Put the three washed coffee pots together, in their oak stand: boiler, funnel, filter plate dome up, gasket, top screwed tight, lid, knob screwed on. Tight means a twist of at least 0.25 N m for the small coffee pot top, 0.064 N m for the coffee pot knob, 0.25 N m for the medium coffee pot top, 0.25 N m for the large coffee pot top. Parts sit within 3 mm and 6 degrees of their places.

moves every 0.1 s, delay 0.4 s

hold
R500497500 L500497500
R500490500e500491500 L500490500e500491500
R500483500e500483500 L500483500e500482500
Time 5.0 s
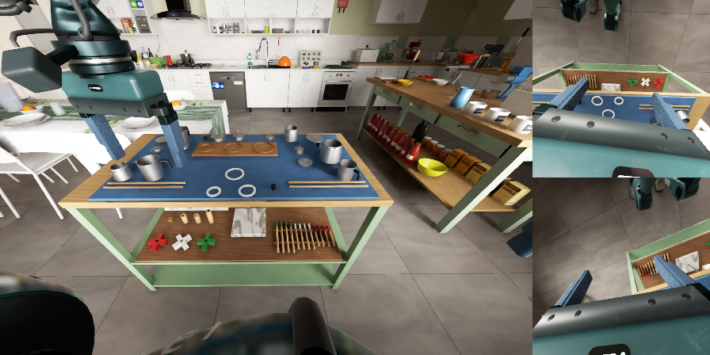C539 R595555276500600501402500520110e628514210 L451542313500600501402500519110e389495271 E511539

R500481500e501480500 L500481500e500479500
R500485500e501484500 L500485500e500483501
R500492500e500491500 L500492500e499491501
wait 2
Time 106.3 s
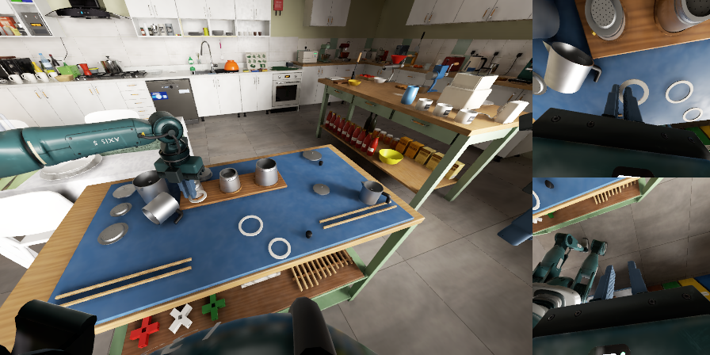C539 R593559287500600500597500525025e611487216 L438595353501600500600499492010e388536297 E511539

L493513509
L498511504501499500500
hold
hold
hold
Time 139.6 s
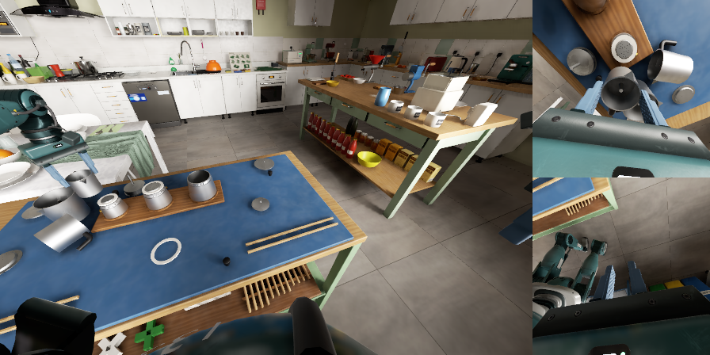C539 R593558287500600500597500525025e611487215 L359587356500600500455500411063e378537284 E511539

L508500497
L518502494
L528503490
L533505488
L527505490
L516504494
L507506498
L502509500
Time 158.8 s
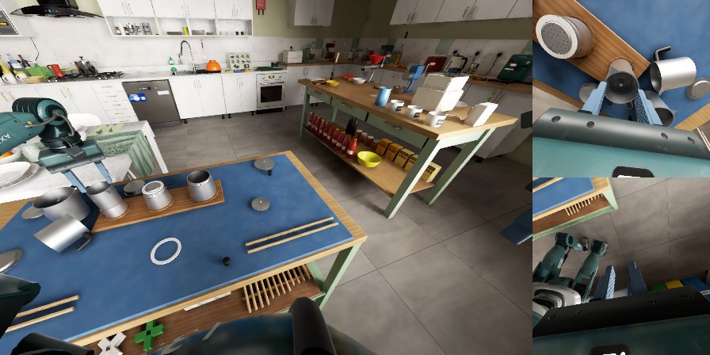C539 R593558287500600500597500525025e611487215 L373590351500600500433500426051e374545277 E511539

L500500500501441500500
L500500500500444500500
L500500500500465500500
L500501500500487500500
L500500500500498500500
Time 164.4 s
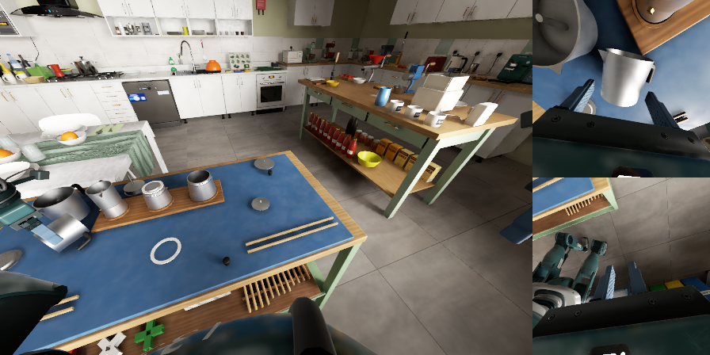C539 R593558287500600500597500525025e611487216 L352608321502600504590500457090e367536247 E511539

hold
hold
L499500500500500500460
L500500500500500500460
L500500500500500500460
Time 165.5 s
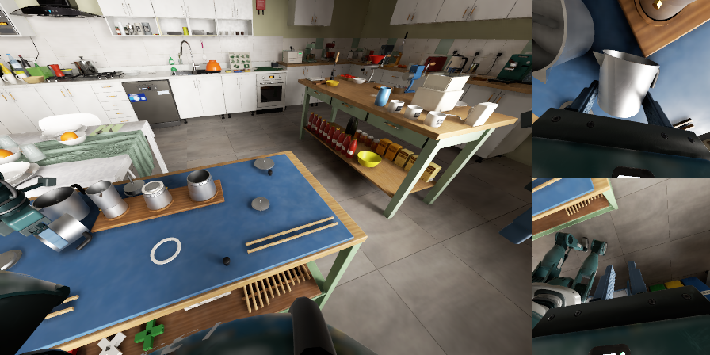C539 R593558287500600500597500525025e611487216 L352612321502600504590500457074e367536249 E511539

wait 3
L500493500
L500483500
L500467500e499501492
L500453501e500500491
L500443501e500499495
L500441500
L502445500500501500500
L506457500500502500500
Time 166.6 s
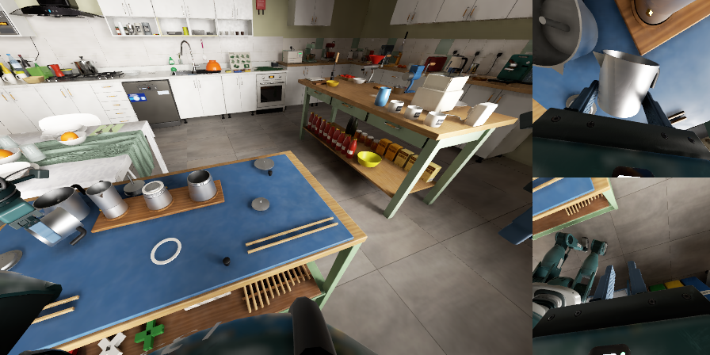C539 R593559287500600500597500525025e611488216 L352603321502600504590500457074e367537247 E511539

L517469501502504500500
L530480502503507500500
L545485501504511500500
L557487502505514500500
L563487502506515500500
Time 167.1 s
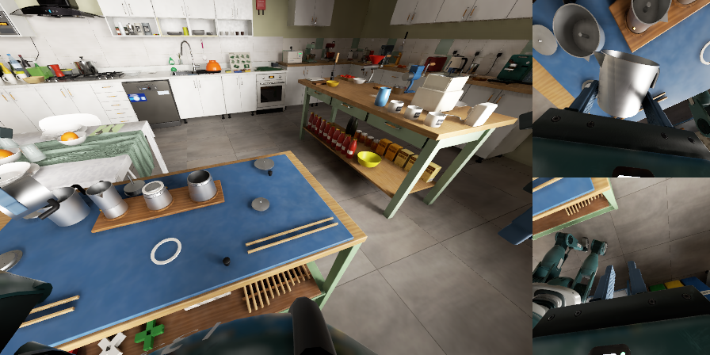C539 R593558287500600500597500525025e611487216 L354576321502600505590500455074e367536246 E511539

L564487502506516500500e500504506
L566486502506516500500e499507511
L565486502506516501500e500507520
L565486502506516501500e501506527
R499500500500500501540 L565487502506516501500e504507536
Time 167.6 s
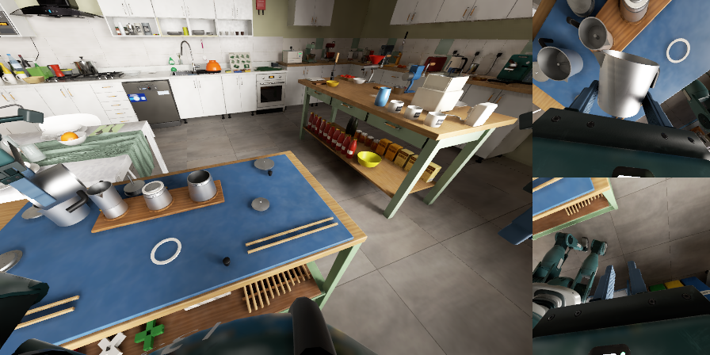C539 R593558287500600500597500525025e611487216 L381568322503599513577506437074e367535244 E511539

R493499503501499505540 L564487503506515502500
R484497507502498511540 L564486503507515502500
R468494515504497521540 L566486502507516503500
R453491522507495530540e512512505 L565486502506516503500e528503564
R442488527509494537540e525531516 L564486502506515503500e534492561
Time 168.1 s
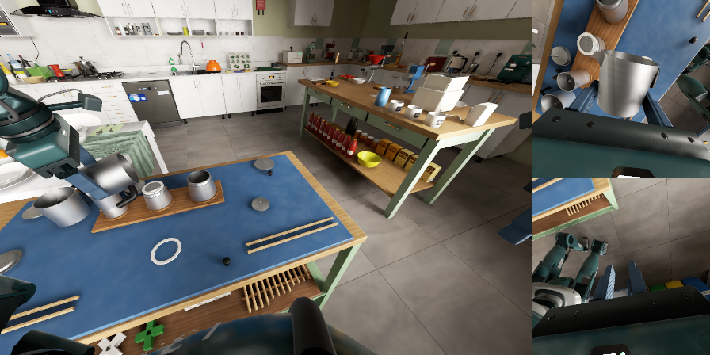C539 R592558287499600500597501525030e611487216 L415561322505597523555516418074e368539256 E511539

R436484530511494541533e531542522 L564486502507515503500e537479552
R436481531513494544500 L566486502507515504500e540466544
R437479530514495544500 L564486502507515504500e541457534
R438477529514496544500e512533534 L563486502507515504500e546458530
R443478529514498542500e505527539 L563486502507514505500e550460525
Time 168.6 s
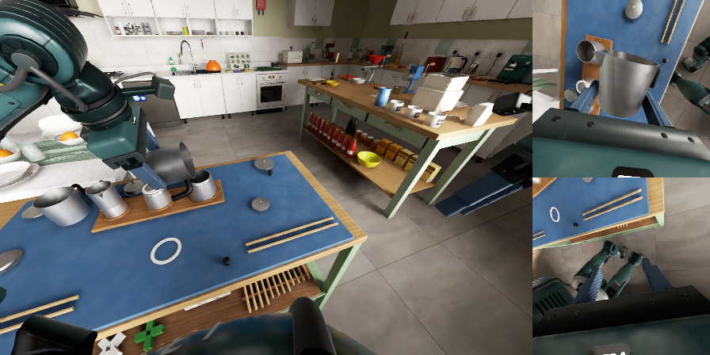C539 R570554298451587509583543536075e619496220 L450554323507594533529530409074e381540288 E511539

R452481526513500537500e502529540 L564486502507514505500e556465522
R464485520511501529500e500528535 L561487502506514505500e556473517
R477490513507501519500e498520525 L553488502505512504500
R488494508504501511500e498511514 L541491501505509503500
R495497503 L527493501503506502500
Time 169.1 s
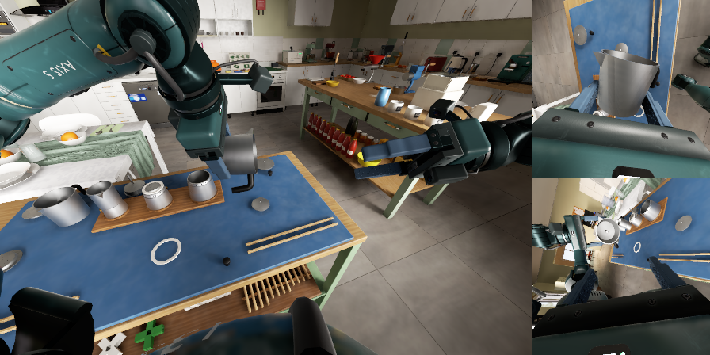C539 R535543315404520518527577558094e627516242 L487546324508590544498544410074e411516309 E511539

R498499500 L514496501502504501500
L506498501
hold
hold
hold
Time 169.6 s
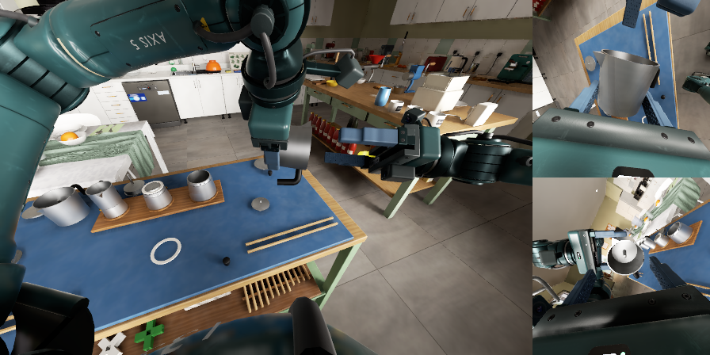C539 R528540319402500520513576564094e626522249 L506542324509587549482549415074e429509313 E511539

hold
R492502503500500501500e496497508
R485504506e492494515
R480505507500501501500e489493518
R480504507e489493517
R484502505e491495514
R489500503e493495509
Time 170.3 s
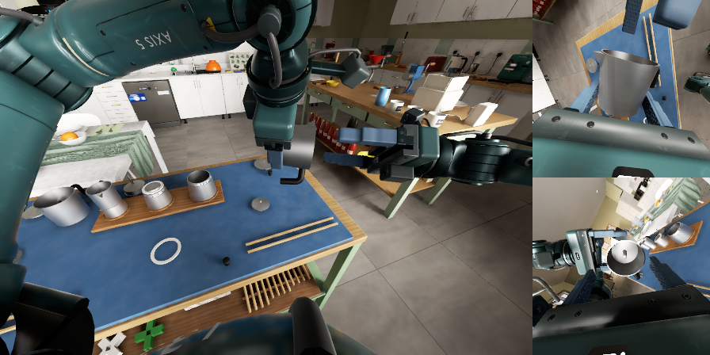C539 R526541320402499519512576564094e624521253 L507542324510587549482550415074e430509313 E511539

R494500501
hold
hold
R501500500500500500460
R500500500500500500460
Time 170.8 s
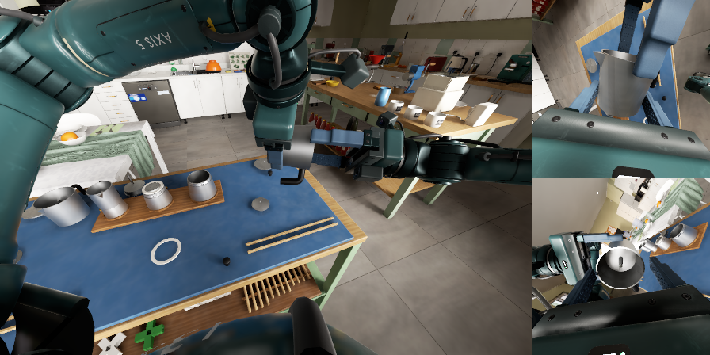C539 R518542322402499520512576564094e621518258 L507542324510587549482550415074e430509313 E511539

R500499500500500500460
R500499499500500500460
R500500500500500500460
R500500500500500500490
R500500500500500500490
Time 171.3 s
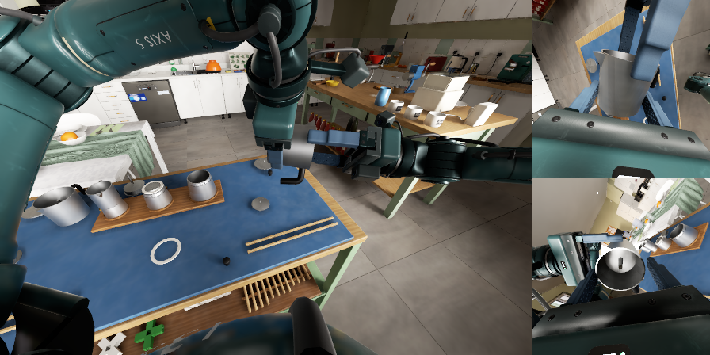C539 R518542322402499520512576564079e620518259 L507542324510587549482550415074e430509313 E511539

R500500500500500500490
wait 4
L500500500500500500518
hold
hold
hold
L499496498e498494497
L499489494e497485492
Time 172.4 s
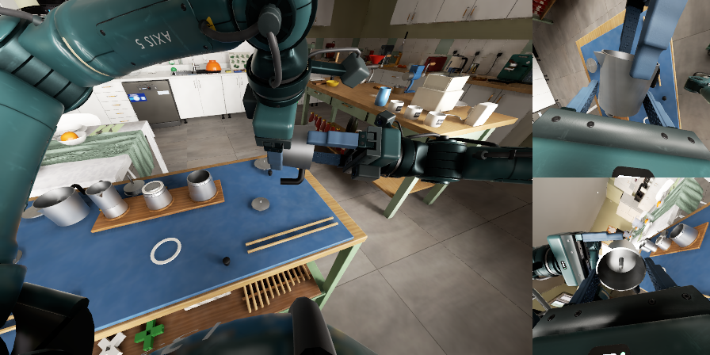C539 R518542322402499520513576564078e620518259 L507542324510587549482550415083e430509313 E511539

L498480489e497480489
L497471484e498477486
L497472484e498477485
L498480488e498482487
L499490494e498490492
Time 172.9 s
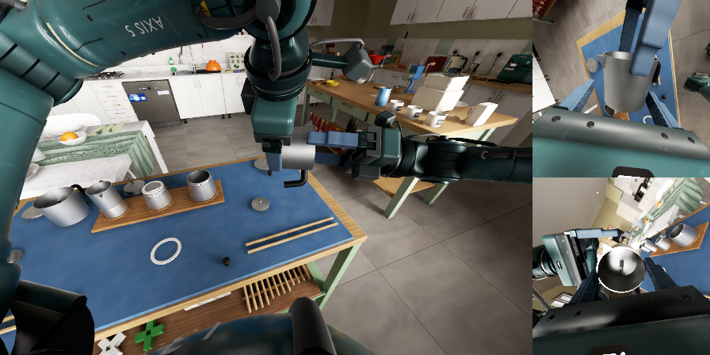C539 R518542322402499520513576564078e620518259 L507539323510587549482550415092e429507311 E511539

Le499496497
hold
hold
hold
R505501499499500496500 L494502500498500500500
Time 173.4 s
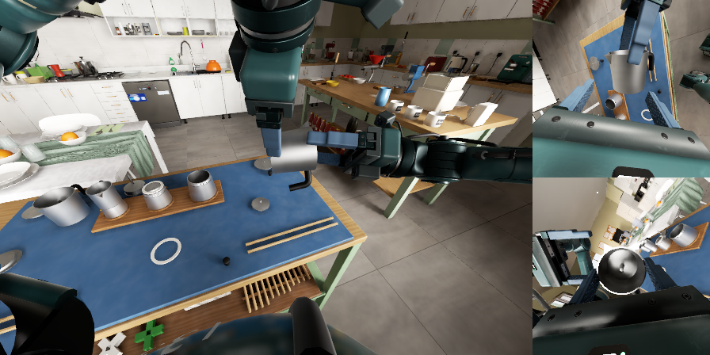C539 R518542322402499520513576564078e620518259 L505528317510587549482550415092e428497304 E511539

R510503497498500489500 L485505501497500500500
R517505493496500480500 L473510501495500501500
R526507491494499471500 L462515500492500502500
R535509489493499463500e474440468 L452520501490500502500
R543510489492500458500e470447469 L445524501488500502500
R547510488491500456500e469457475 L443526501487500503500
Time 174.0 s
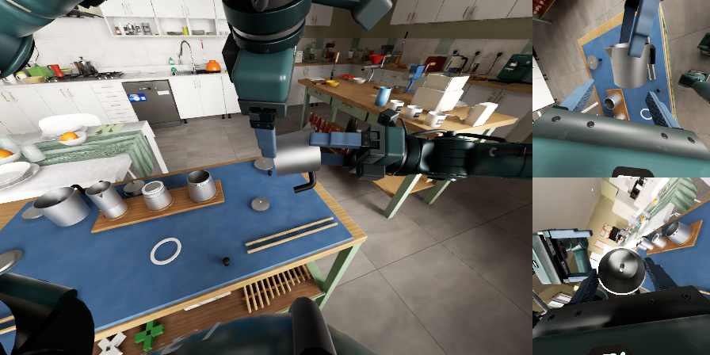C539 R521543322403510520521575562078e619509254 L501530317510588546482547414092e422500305 E511539

R549509487491500455500e470467484 L444525500488500503500
R551507487491500455500e479480492 L443525500488500503500
R551505488491500456500e490493501 L442525500487500503500
R545503490493500462500e497500508 L443525500487500503500
R536501493494500470500e500503510 L446523500488500503500
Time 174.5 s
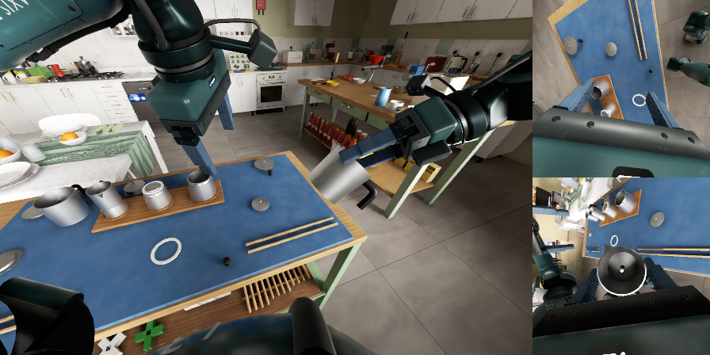C539 R539547316427567515563556554078e607487241 L478540318507595530480531407092e403512302 E511539

R524500495496500480500e500503508 L454520500490500502500
R513499497498500489500e500502505 L464515500493500502500
R506499499499499495500e500501503 L477509500495499502500
L487505500
L495503500
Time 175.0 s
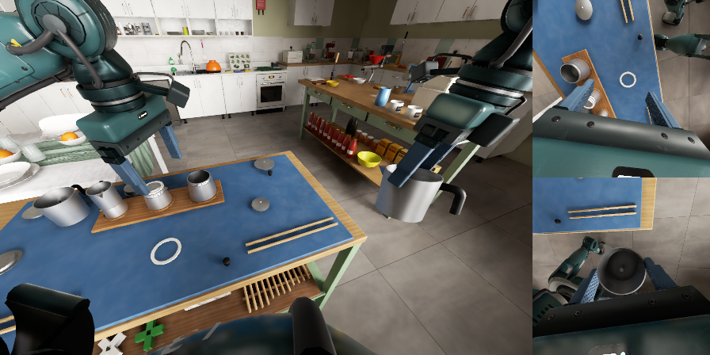C539 R563549310489599503587508548078e602482241 L447554318502600508479508403092e382528287 E511539

L498501500500500500500
hold
hold
hold
hold
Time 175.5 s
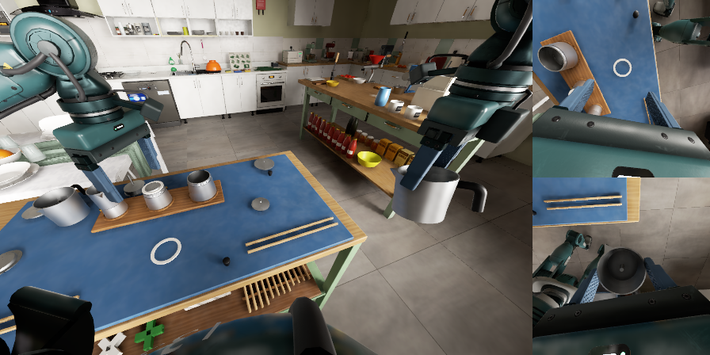C539 R567549309500600501587500549078e602483242 L436559318500600500479500402092e377532281 E511539

hold
B499504507
B496510519
B493518533
B490525545
B488530554
B487532558
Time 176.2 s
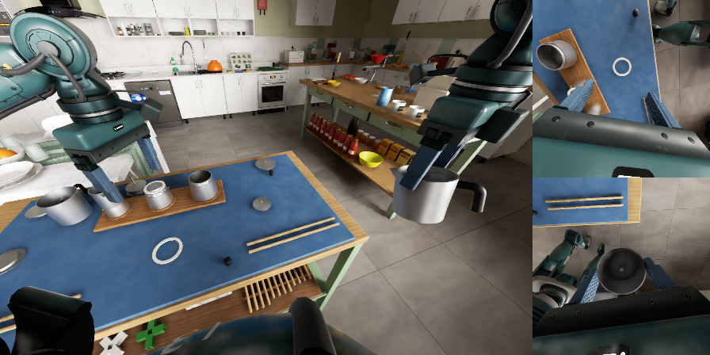C539 R566549309499600501587500549078e602483242 L436558318500600500479500402092e377532282 E511539

R499499499 B487530556
B488528552
B491523543
B494517531
B497508516
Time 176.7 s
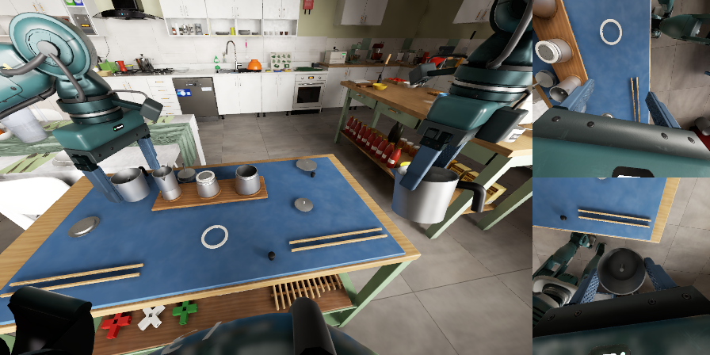C539 R567549309500600501587500549078e602483242 L436559318500600500479500402092e377532281 E511539

B499504508
B500507513
B499515525
B499523538
B498529547
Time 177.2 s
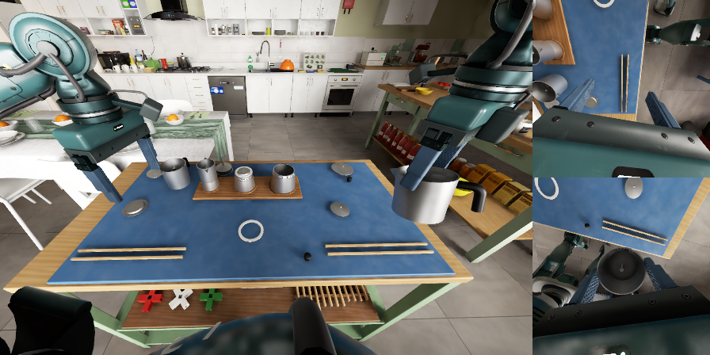C539 R567548309500600501587500549078e602483242 L436559318501600500479500402092e377532281 E511539

B498532553
B497533555
B498532552
B498529547
B499523538
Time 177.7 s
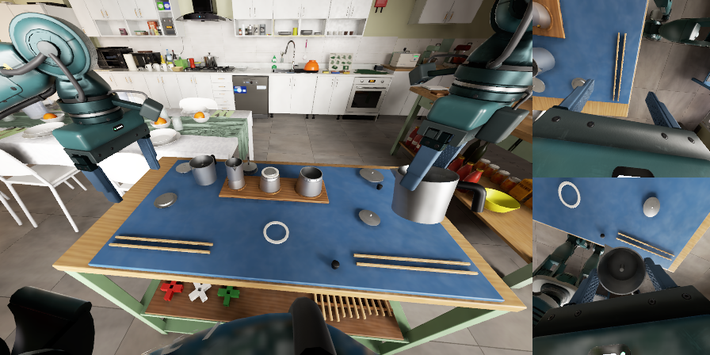C539 R566549309499600501587500549078e602483242 L436559318500600500479500402092e377532281 E511539

B499516528
B499508515
B500504508
B502507514
B505515529
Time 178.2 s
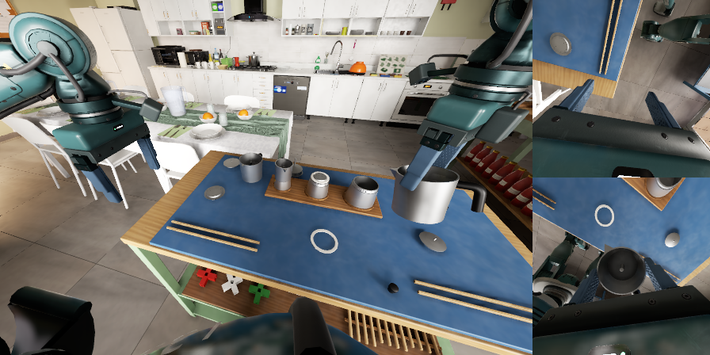C539 R567548309500600501587500549078e603483241 L436559318501600500479500402092e379532282 E511539

B507524543
B508530552
B508532557
B508533559
B507531555
